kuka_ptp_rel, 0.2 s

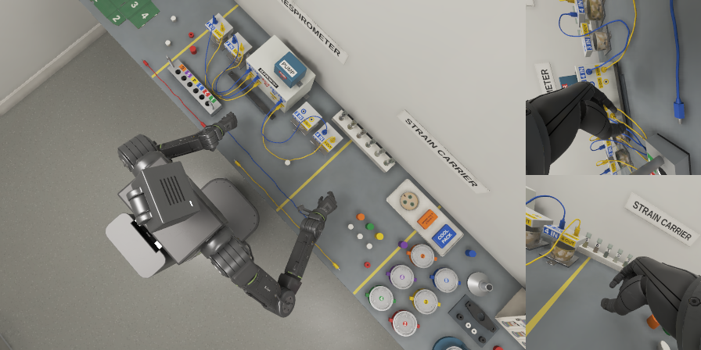R joints -10 50 -17 105 10 -24 58, 481 -310 109, 36 24 -90, 93 -13 33, 12, tips 13 22 104, 13 57 105, 6 36 62, -8 33 55, -18 33 50. L joints -18 23 -20 123 -25 -60 -14, 406 240 114, 34 65 -68, -84 53 9, 12, tips 13 -22 105, 13 -57 105, 6 -37 62, -8 -34 55, -18 -34 49. Torso joints 859. Base. Camera 219 -192 1428, 9 10 -99, 73 -68 0

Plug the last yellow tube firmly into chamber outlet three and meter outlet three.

R: PTP_REL {A1 -0.09, A2 0.03, A3 0.01, A4 0.04, A5 -0.12, A6 -0.12, A7 -0.01}
R: GRIP(12.5)
L: PTP_REL {A1 -0.17, A2 0.06, A3 0.02, A4 0.13, A5 -0.07, A6 0.03, A7 0.07}
